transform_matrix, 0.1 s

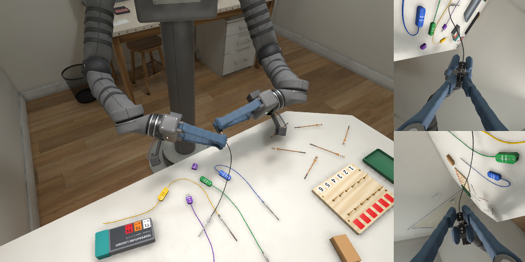R 649 57 917, 29 94 -19, -47 -4 -88, 14. L 606 65 939, 31 -94 -12, 45 4 89, 15. Camera 1042 -61 1381, -69 10 -72, 14 99 -1
right matrix: 0.834 -0.466 0.295 0.649 -0.350 -0.035 0.936 0.057 -0.425 -0.884 -0.193 0.917; gripper: 0.014
left matrix: 0.839 0.449 0.307 0.606 0.327 0.035 -0.944 0.065 -0.435 0.893 -0.118 0.939; gripper: 0.015

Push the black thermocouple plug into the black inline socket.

right matrix: 0.836 -0.465 0.291 0.648 -0.347 -0.036 0.937 0.056 -0.425 -0.885 -0.191 0.918; gripper: 0.000
left matrix: 0.837 0.450 0.310 0.608 0.331 0.035 -0.943 0.067 -0.435 0.892 -0.120 0.937; gripper: 0.000
